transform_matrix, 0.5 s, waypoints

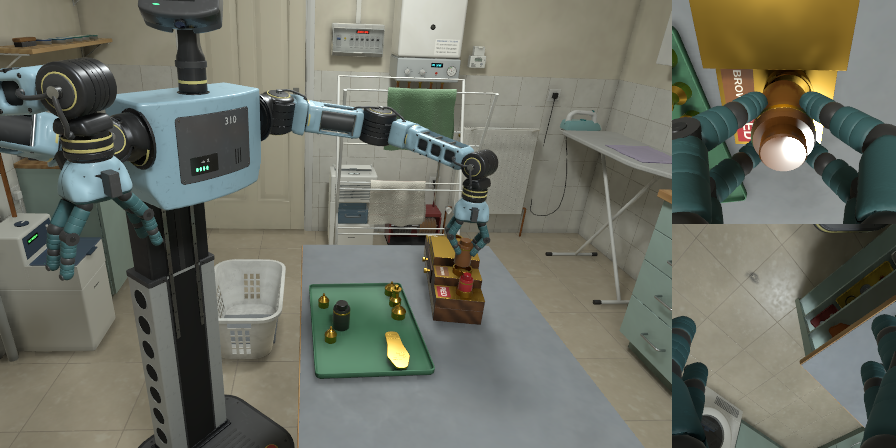R 328 -372 393, 0 0 -100, 0 100 0, 112, tips 19 -66 131, 19 66 131, -19 66 131, -19 -66 131. L 561 416 169, -1 -2 -100, 85 52 -1, 20, tips 19 18 130, 19 -19 130, -19 -18 130, -19 18 131. Base. Camera 936 -655 707, -54 74 -41, 80 60 4
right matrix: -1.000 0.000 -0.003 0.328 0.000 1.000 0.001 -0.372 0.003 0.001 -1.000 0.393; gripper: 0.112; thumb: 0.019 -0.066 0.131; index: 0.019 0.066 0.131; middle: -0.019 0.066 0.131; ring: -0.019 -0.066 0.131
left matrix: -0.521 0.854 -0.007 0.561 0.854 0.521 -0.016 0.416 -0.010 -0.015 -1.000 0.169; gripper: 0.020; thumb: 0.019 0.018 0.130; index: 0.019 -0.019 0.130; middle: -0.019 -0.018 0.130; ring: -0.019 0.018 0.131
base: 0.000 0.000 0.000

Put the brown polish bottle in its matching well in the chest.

right matrix: -1.000 0.000 -0.002 0.327 0.000 1.000 0.001 -0.372 0.002 0.001 -1.000 0.393
left matrix: -0.520 0.854 0.002 0.564 0.854 0.520 0.001 0.418 -0.001 0.002 -1.000 0.165; gripper: 0.005; thumb: 0.019 0.008 0.127; index: 0.019 -0.004 0.125; middle: -0.019 -0.003 0.125; ring: -0.019 0.003 0.125
